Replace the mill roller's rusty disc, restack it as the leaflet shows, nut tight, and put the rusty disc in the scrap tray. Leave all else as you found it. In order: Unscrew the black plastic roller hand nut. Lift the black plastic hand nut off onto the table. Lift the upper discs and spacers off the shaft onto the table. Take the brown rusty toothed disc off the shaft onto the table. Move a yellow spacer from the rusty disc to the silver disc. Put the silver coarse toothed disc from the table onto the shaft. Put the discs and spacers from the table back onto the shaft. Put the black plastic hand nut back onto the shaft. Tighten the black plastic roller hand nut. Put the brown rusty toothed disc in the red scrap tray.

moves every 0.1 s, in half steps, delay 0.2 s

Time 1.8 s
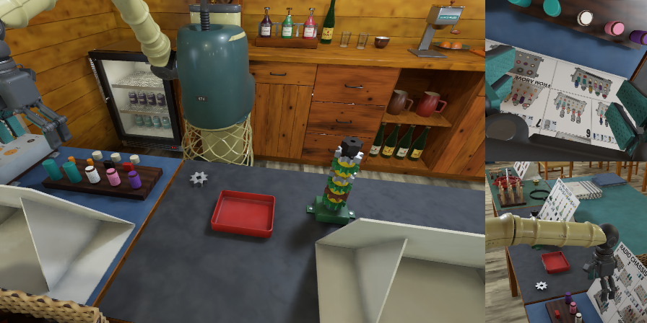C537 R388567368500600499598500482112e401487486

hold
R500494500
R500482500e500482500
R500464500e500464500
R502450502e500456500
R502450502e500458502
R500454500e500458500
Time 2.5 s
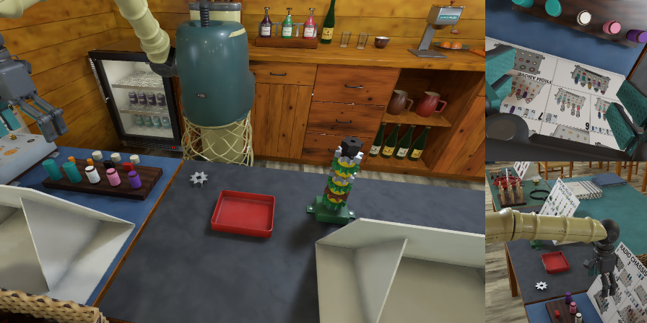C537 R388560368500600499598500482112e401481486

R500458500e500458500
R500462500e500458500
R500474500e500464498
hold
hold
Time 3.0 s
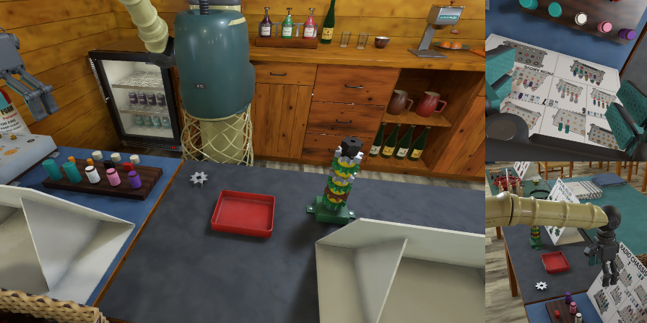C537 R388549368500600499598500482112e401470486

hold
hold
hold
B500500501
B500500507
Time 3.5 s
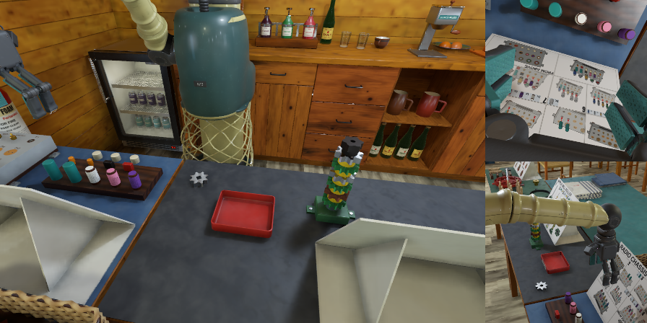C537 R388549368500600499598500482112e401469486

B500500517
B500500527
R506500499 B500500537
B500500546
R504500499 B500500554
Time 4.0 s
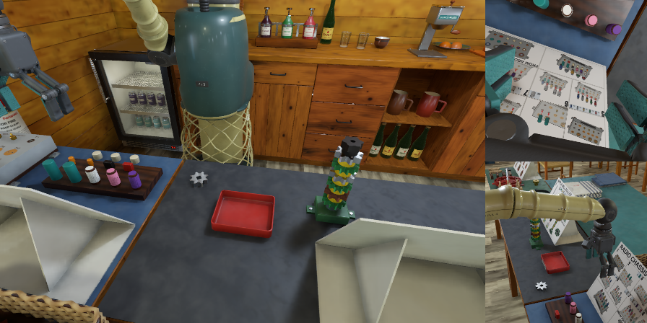C537 R405549363500600499600500490112e408469482

R504498499 B500500561
B500500568
B500500573
R502500502 B500500577
B500500579
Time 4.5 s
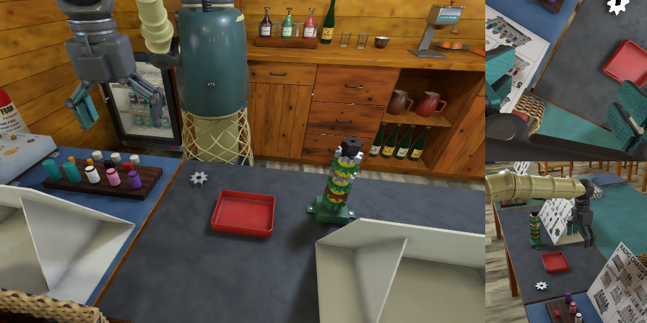C537 R460549356500600499599500514112e434469472

B500500580
B500500578
B500500576
B500500573
B500500568
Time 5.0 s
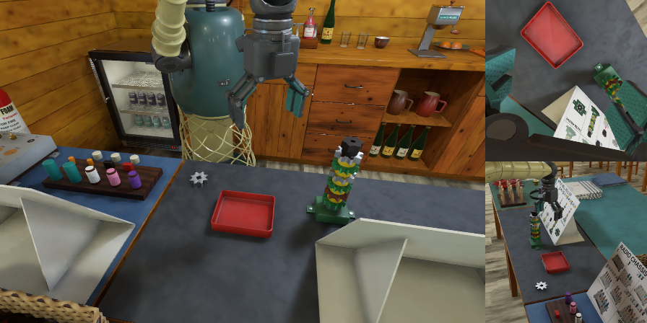C537 R528549365500600499590500543112e469470468

B500500563
B500500556
R498498500 B500500547
B500500538
R496500499 B500500528
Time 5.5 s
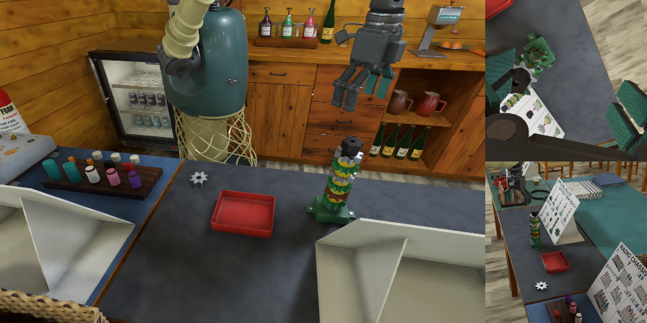C537 R575549386500600499578501562112e495469473

B500500518
R495498497
R496498499
hold
hold
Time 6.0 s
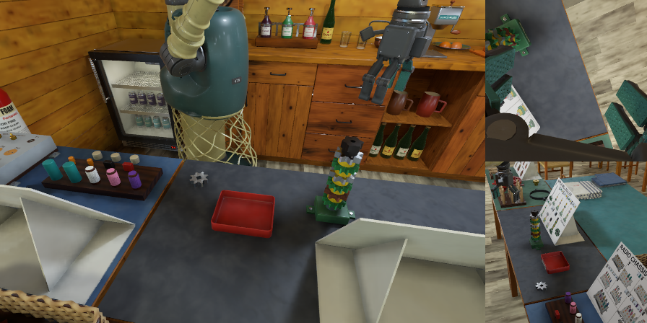C537 R586549392500600499575500567112e501469475

hold
R490498487500518500495
R478498475500538500487
R466498463500556500500
R461498455500568500490
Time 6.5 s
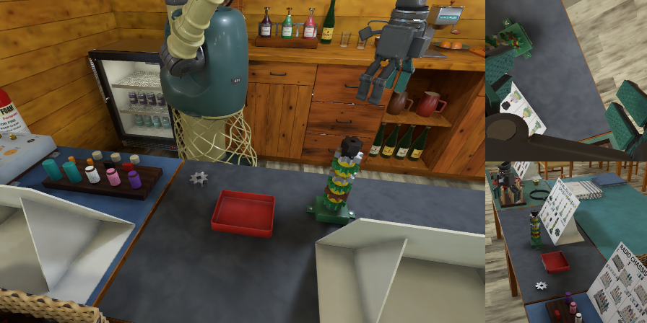C537 R583549389500600499583500555101e501469475

R458498450500574500500
R456498450500574502492
R458498452500574502500
R458496452500574500492
R458496452500572500500
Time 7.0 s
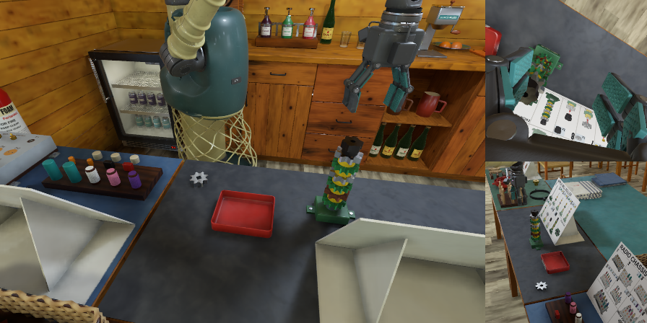C537 R572548376500600500599500489084e503472473

R461498453498568500496
R470498464498552502500
R480498477500536502500
R490500487500518500500
hold
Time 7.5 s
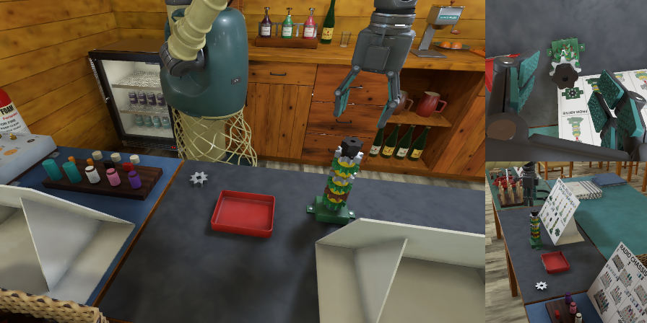C537 R563547365500600500579500439072e504476469

hold
R501498504
R500502502500500500493
R499520494
R498538488500500500486
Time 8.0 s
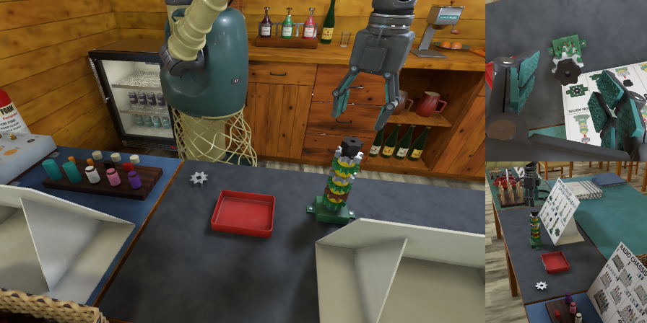C537 R562548365500600500577500437072e504476469

R498552486
R497556490
R497548496
R500534500
R500516502
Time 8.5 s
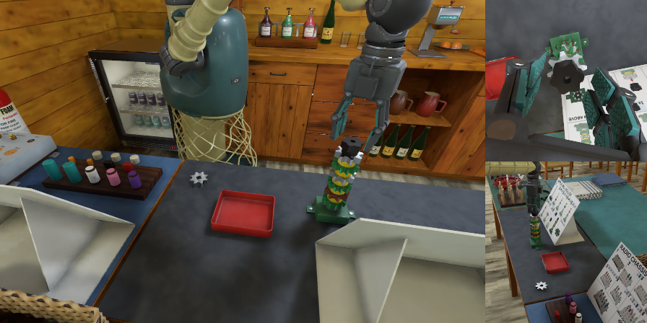C537 R562561362500600500578500437058e506480466

hold
hold
R500500500500500500460
R500500500500500500460
R500500500500500500460
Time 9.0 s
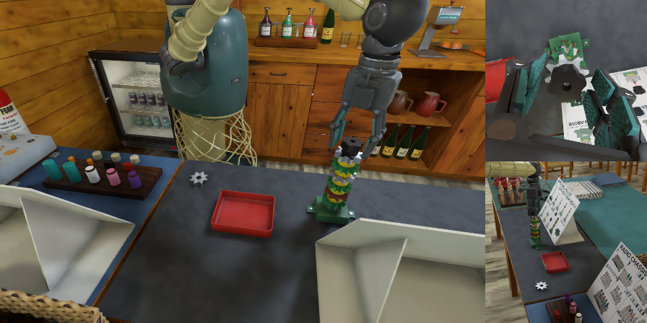C537 R562563362500600500578500437053e506480465

R498500502500502502463
hold
R498500502500500500500
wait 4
R498500502500454500500
R500498502500406500500
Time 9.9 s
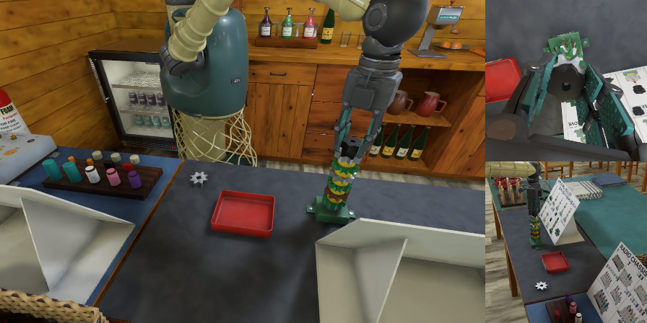C537 R562563362500600500577500436037e506480466

R498498502500390500500
R500498502500390500500
R500498502502390500500
R500498502502388500500
R500498502502388500500
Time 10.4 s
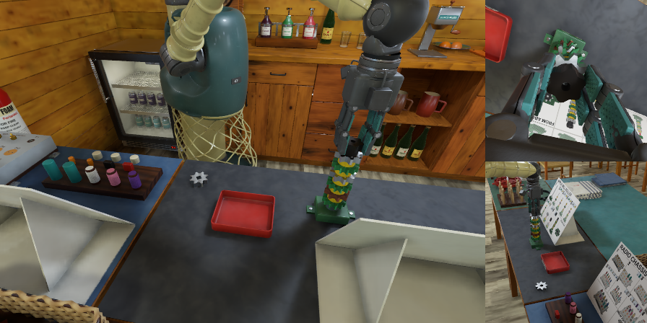C537 R562563362500600499599500517037e495477458

R502498502502390500500
R503498504502390500500
R503498504502390500500
R503496504502390500500
R503496504502390500500
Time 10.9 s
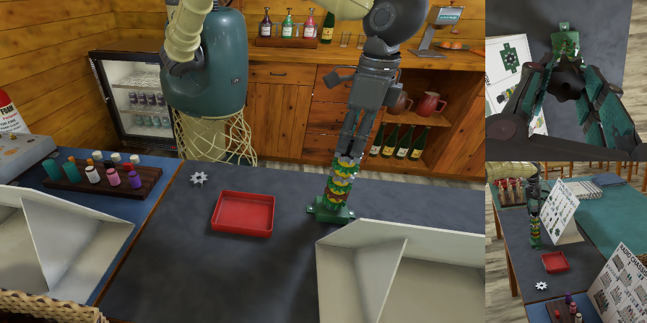C537 R561563362499600499535501594037e484478450

R503496504504392499500
R503496504504390499500
R503496504504390499500
R503496506504390499500
R503496506504390499500
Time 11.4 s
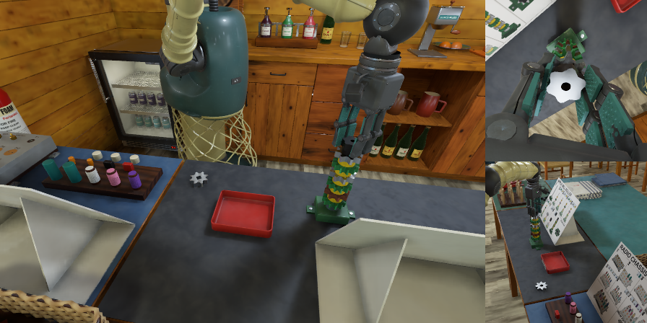C537 R561563361500600498436501577037e473482441

R503496506504390499500
R503494506504392499500
R503494506502392502500
R503494506502390502500
R503494506502396502500
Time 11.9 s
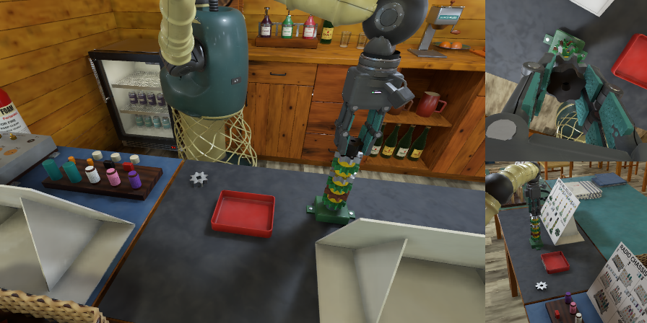C537 R561563361500600499401500484037e466488433

R501494506502436500500
R501494506502478500500
hold
hold
R501494504502502502519
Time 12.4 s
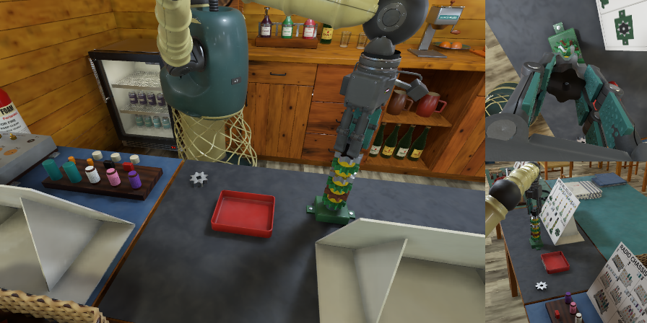C537 R562563361500600499428499431037e463491430

R501494506
hold
R498500500
R498502498500508500500
R500502500500546500500
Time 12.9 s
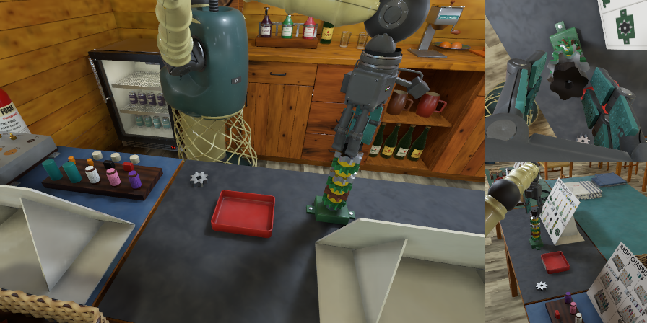C537 R562562362500600499428499431056e463491430

R500498502500588500500
R502496502500606500500
R502498502500608500500
R500502500500608500500
R500500502500608502500
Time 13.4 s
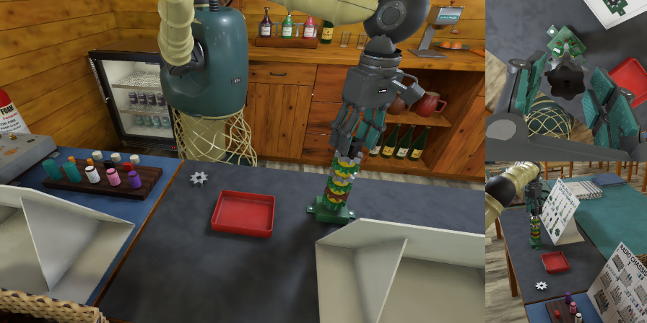C537 R562562362500600500401500489056e468486435

R500498502498612502500
R502498502498614502500
R500500502500614500500
R500500500500612500500
R498500500498614502500
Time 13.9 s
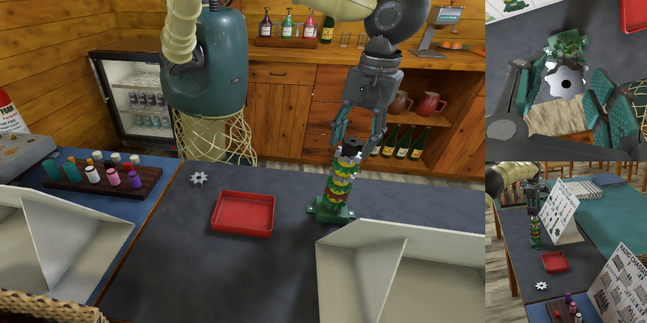C537 R562563362500600500442500582056e477480444

R500500502498614502500e535490531
R502500502500614500500
R500498498500614500500
R500498498500614502500
R500500502500614502500
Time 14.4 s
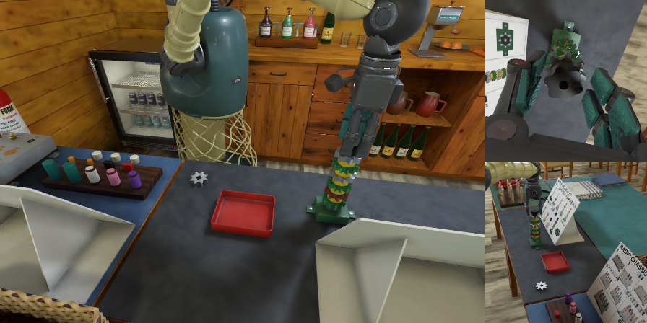C537 R562563362500600500545500589056e487478452

R500500502498614502500
R500500500498614502500
R500500500500614500500
R500502500500614500500
R498500500500616502500
